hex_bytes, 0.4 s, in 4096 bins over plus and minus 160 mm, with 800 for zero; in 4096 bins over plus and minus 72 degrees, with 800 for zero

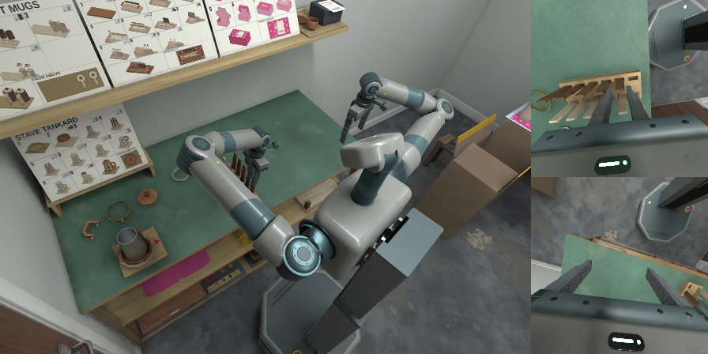R 445 931 1014, 0 100 0, -72 0 -69, 128. L 1 1097 858, -8 100 -5, 54 0 -84, 33. Base. Camera 1226, 4 78 62, 100 -6 0

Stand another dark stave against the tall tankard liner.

8008008008008008000008047FA80F800800800FFA800800800
